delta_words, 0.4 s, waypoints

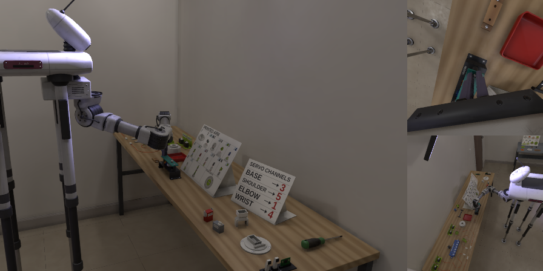R -212 652 1936, 0 100 0, 49 0 87, 8. Base. Camera 741, 1 27 96, 100 -3 0

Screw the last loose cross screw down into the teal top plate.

R right 0 cw 41 open 15 B500500500
